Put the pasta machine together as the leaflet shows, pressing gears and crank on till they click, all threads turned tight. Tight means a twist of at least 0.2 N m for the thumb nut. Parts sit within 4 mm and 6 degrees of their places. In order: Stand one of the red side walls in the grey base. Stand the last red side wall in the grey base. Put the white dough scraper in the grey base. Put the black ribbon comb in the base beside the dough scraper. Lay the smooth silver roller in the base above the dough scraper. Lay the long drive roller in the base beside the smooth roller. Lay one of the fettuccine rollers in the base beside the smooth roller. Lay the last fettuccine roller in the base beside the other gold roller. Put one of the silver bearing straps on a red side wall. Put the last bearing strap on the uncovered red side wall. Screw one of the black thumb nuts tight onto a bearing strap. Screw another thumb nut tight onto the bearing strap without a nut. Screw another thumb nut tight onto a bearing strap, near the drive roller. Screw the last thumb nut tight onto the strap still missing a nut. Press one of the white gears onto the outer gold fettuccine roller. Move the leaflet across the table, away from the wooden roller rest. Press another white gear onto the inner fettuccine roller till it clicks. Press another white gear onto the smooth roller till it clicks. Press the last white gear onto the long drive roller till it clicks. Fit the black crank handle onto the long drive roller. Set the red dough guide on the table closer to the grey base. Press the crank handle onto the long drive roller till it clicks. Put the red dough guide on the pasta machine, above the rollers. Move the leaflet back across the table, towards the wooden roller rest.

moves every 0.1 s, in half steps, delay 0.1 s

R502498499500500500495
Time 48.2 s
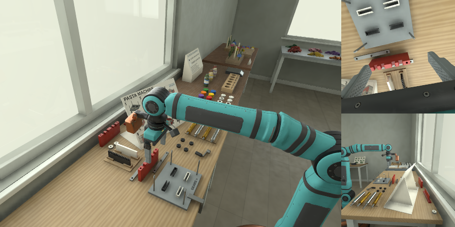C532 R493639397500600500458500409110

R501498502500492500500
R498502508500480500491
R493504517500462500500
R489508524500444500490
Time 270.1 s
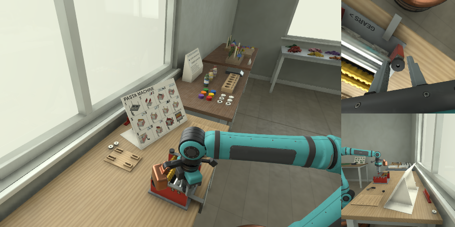C532 R523659370500600501546501411034

R502498501500374500500
R500498500500374500500
R502498499500372500500
R502498499501372498500
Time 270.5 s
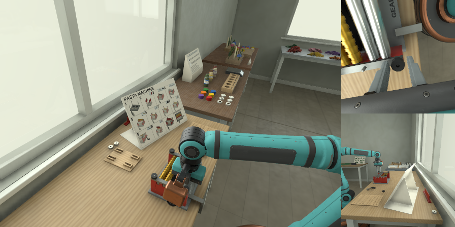C532 R523659370500600501595501469034

R502498501501372498500
R500498500501374498500
R500498500499374498500
R502498499501380498500
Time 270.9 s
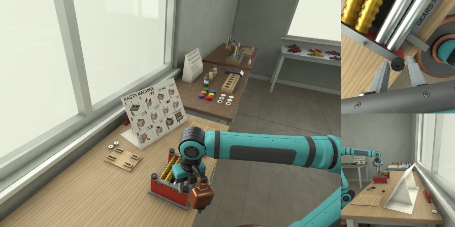C532 R523659370500600501589500545034

R502498499500414500500
R502498499500456500466
R502498501500486500500
R502498501500504500500
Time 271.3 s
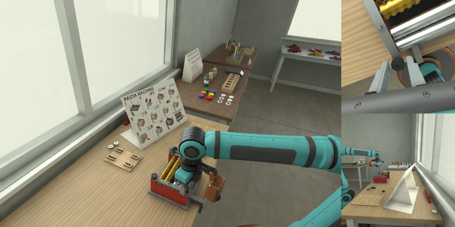C532 R523659370500600501558500581024

R502498501500544500500
R502498501500588500500
R502498501500620500500
R502498501499632502500
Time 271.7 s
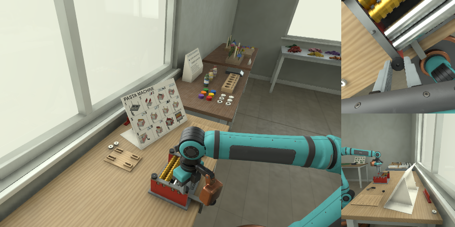C532 R523659370500600500580499560024

R502498501501634502500
R502498501501634502500
R502498501502632501500
R502498501499632502500
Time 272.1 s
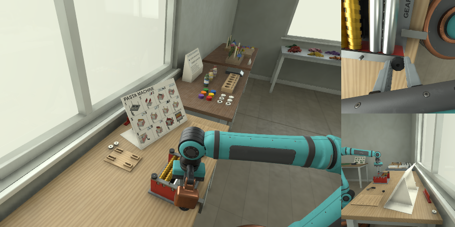C532 R523659370500600501599500483023

R502498501499632502500
R502498501501632502500
R502498501502632501500
R502498501502632501500
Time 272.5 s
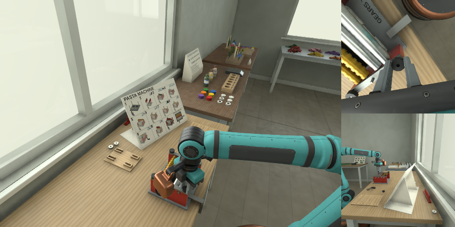C532 R523659370500600500556500417023

R502498501501632502500
R502498499501630502500
R502498499502630501500
R502498499502630501500
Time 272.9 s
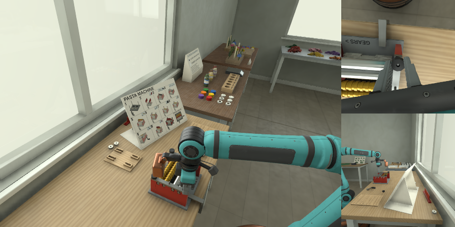C532 R523659370500600500478500402023

R502498499502632501500
R502498499502632501500
R502498499502632501500
R502498499502630501500
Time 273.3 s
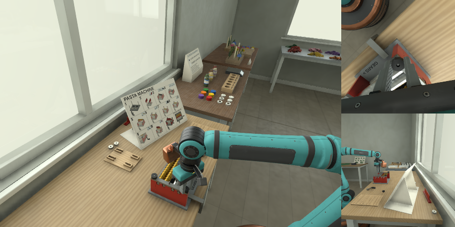C532 R523659370500600500414500448023

R502498499502630501500
R502498499500630500500
R502498499500632500500
R502498499500632500500
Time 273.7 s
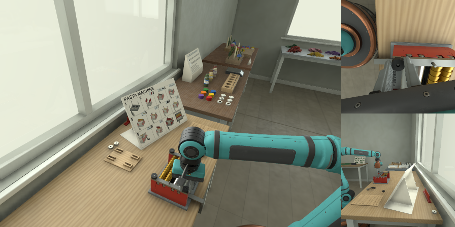C532 R523659370500600501403500526023

R502498499500632500500
R502498499499632502500
R502498499501632502500
R502498499501624502500
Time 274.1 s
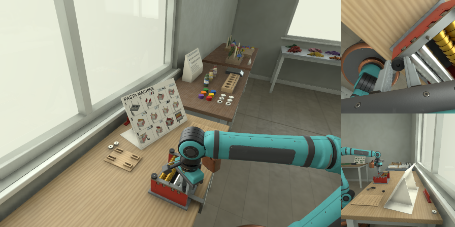C532 R523660370500600500452500588023

R502498499500586500500
R502498499500542500500
hold
hold
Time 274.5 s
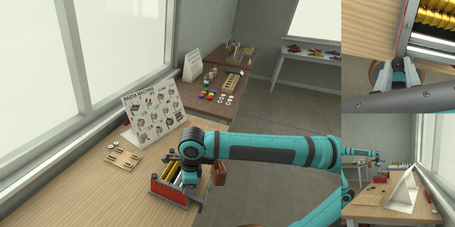C532 R523660370500600501498499600023

R502498499500500500500
hold
R502498499500498500511
R502498499500482500500
R502498499500462500500
R502498501500428500500
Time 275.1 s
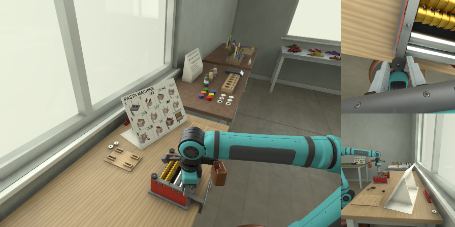C532 R523660370500600501496499600034

R502498501500400500500
R502498501500380500500
R502498499500374500500
R502498499500372500500
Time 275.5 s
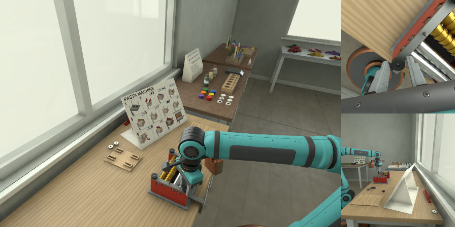C532 R523660370500600500446500584034

R502498499500372500500
R502498501500372500500
R500498500500372500500
R500498500500374500500
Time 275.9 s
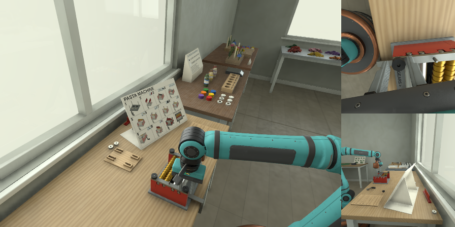C532 R523660370500600500402500521034

R502498499500374500500
R502498499500374500500
R502498499500372500500
R502498501500372500500
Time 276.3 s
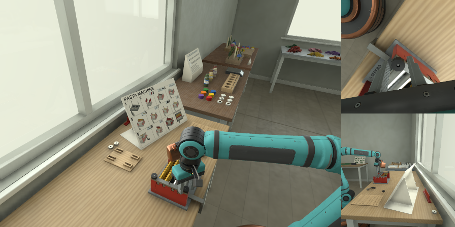C532 R523660370500600500416500446034

R502498501500372500500
R502498501500374500500
R502498499500374500500
R502498499500374500500
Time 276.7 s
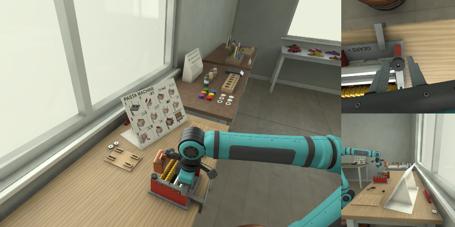C532 R523660370500600501479501402034

R502498499500372500500
R502498501500372500500
R502498501499372498500
R502498501499374498500
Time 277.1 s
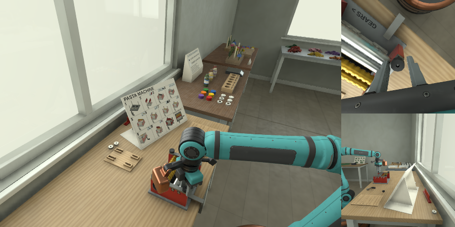C532 R523660370500600501554501416034

R500498500499374498500
R502498501500374500500
R502498499500372500500
R502498499500372500500
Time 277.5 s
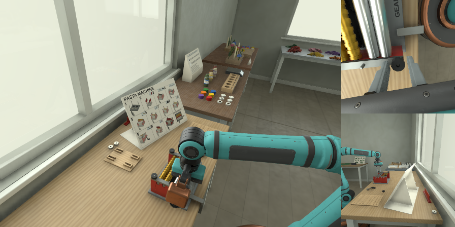C532 R523660370500600501598500478034

R502498499501372498500
R500498500501374498500
R502498501501380498500
R502498501499416498500
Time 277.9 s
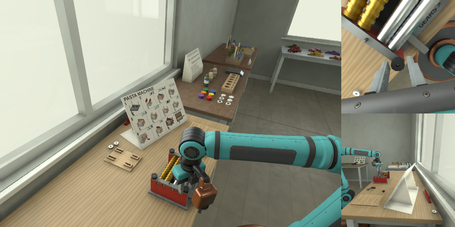C532 R523660370500600501584500554034

R502498499500456500466
R502498499500486500500
R502498499500504500500
R502498501500544500500
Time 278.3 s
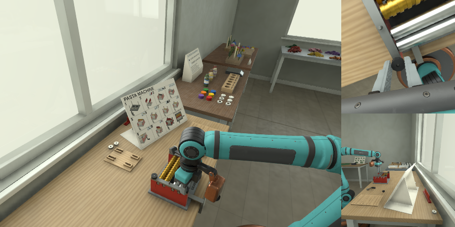C532 R523660370500600501558500581024

R502498501500588500500
R502498501500620500500
R502498501500630500500
R502498501501630502500
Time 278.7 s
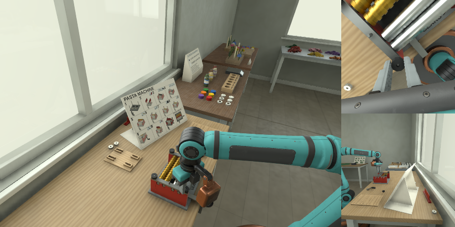C532 R523660370500600500586499551024

R502498501501630502500
R502498501501632502500
R502498499499632502500
R502498499499632502500
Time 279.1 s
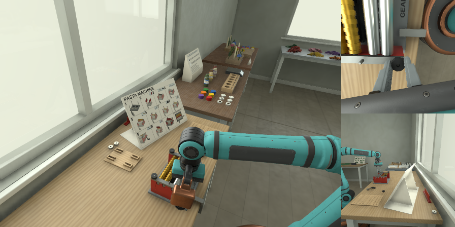C532 R523660370500600501596500473024

R502498499501630502500
R502498501501630502500
R502498501502630501500
R502498499499632502500
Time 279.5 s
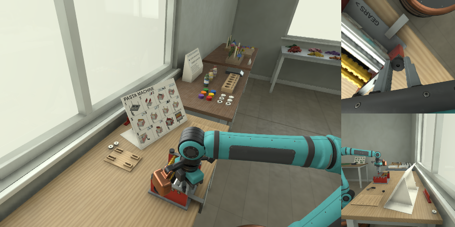C532 R523660370500600500547500412023

R502498499501632502500
R502498499502632501500
R502498499502632501500
R502498499502632501500
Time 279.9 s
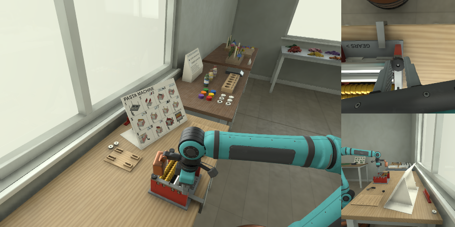C532 R523660370500600500469500405023

R502498499502630501500
R502498499502630501500
R502498499502630501500
R502498499502632501500
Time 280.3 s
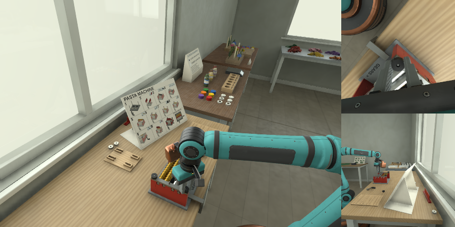C532 R523660370500600500410500457023

R502498499500632500500
R502498499500632500500
R502498499500630500500
R502498499500630500500
